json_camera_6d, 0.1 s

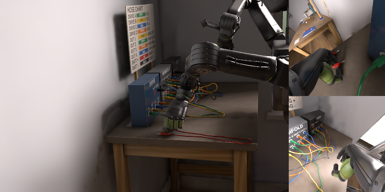R 335 -156 1597, -15 93 32, 30 -27 92, 9, tips 18 30 106, 18 64 108, 7 43 74, -10 40 66, -22 39 59. L 103 147 1402, -9 94 34, 45 -26 85, 13, tips 18 -27 106, 17 -67 108, 7 -43 74, -10 -40 66, -22 -39 59. Base. Camera 504, -7 -96 -26
{"right": {"position": [0.335, -0.156, 1.597], "rotation": [-0.942, -0.236, 0.240, 0.300, -0.267, 0.916], "gripper": 0.009, "thumb": [0.018, 0.030, 0.106], "index": [0.018, 0.064, 0.108], "middle": [0.007, 0.043, 0.074], "ring": [-0.010, 0.040, 0.066], "little": [-0.022, 0.039, 0.059]}, "left": {"position": [0.103, 0.147, 1.402], "rotation": [-0.889, -0.227, 0.397, 0.448, -0.263, 0.854], "gripper": 0.013, "thumb": [0.018, -0.027, 0.106], "index": [0.017, -0.067, 0.108], "middle": [0.007, -0.043, 0.074], "ring": [-0.010, -0.040, 0.066], "little": [-0.022, -0.039, 0.059]}, "base": [0.000, 0.000, 0.000]}

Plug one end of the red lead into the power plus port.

{"right": {"position": [0.334, -0.156, 1.596], "rotation": [-0.942, -0.235, 0.240, 0.300, -0.267, 0.916], "gripper": 0.009, "thumb": [0.018, 0.029, 0.106], "index": [0.018, 0.064, 0.107], "middle": [0.007, 0.044, 0.074], "ring": [-0.010, 0.040, 0.066], "little": [-0.021, 0.039, 0.059]}, "left": {"position": [0.103, 0.147, 1.402], "rotation": [-0.890, -0.227, 0.396, 0.448, -0.268, 0.853], "gripper": 0.014, "thumb": [0.018, -0.027, 0.106], "index": [0.017, -0.068, 0.108], "middle": [0.007, -0.043, 0.074], "ring": [-0.010, -0.041, 0.066], "little": [-0.021, -0.039, 0.059]}, "base": [0.000, 0.000, 0.000]}
